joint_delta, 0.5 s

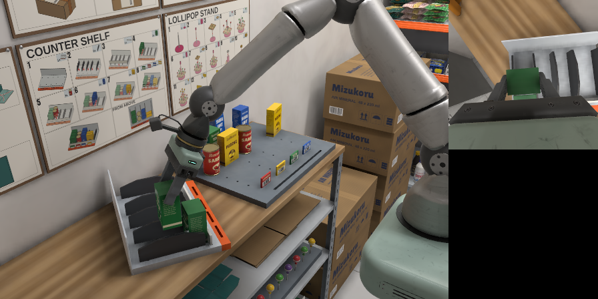R joints 4 36 42 104 -24 23 -11, 543 330 167, 26 41 -88, 85 -53 0, 57. Torso joints 579. Base. Camera -77 885 688, 56 -69 -45, -79 -61 -3

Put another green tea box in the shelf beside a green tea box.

R472528445543473412513494
